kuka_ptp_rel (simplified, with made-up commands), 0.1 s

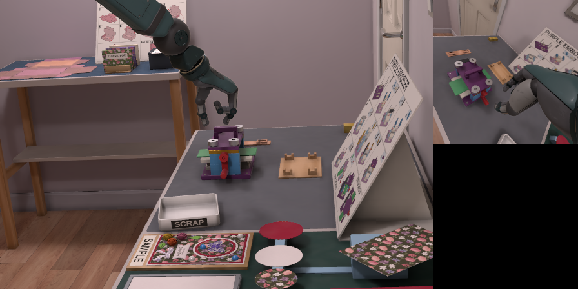R joints 44 59 73 13 25, 597 -471 165, 18 18 -97, 44 -89 -8, 18, tips 15 24 124, 15 70 125, 6 44 74. Torso joints 753. Base. Camera -924 -768 591, 94 18 -30, 17 -98 -8

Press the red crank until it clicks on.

END
